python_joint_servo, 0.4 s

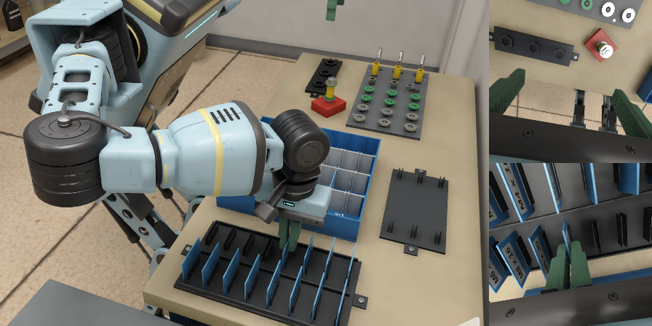R joints 127 65 -101 107 -89 85 -48, 487 -362 49, -1 0 -100, -100 1 1, 4. L joints 149 56 -92 116 -65 103 -118, 419 260 245, -1 0 -100, 0 -100 0, 110. Torso joints 362. Base. Camera 605 -908 631, -27 75 -60, 94 34 0
right.servo_j([2.211, 1.136, -1.757, 1.862, -1.547, 1.483, -0.841])
right.gripper.move(0.004)
left.servo_j([2.608, 0.973, -1.608, 2.016, -1.137, 1.793, -2.053])
left.gripper.move(0.110)
torso.move(0.362)
base.move(0.000, 0.000, 0.000)

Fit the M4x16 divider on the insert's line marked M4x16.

right.servo_j([2.232, 1.137, -1.740, 1.865, -1.529, 1.515, -0.840])
right.gripper.move(0.000)
left.servo_j([2.608, 0.974, -1.607, 2.017, -1.137, 1.793, -2.053])
